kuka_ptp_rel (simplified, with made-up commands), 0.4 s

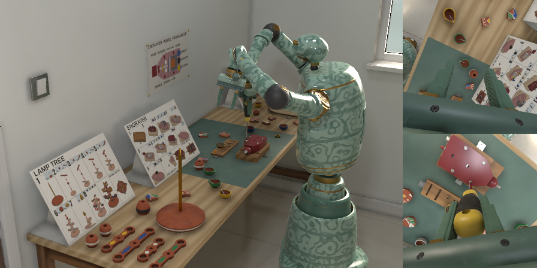R joints 146 6 -123 107 155 -72 62, 404 -14 233, -5 -3 -100, -53 85 0, 31. L joints 141 60 -98 112 155 -139 13, 455 332 375, 20 18 -96, 98 -1 21, 48. Torso joints 247. Base. Camera 117 2371 1079, 20 -91 -38, -98 -21 1

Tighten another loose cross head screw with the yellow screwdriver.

R: PTP_REL {A1 7.85, A2 -5.16, A3 -8.86, A4 0.77, A5 10.25, A6 10.43, A7 33.50}
R: GRIP(0.3)
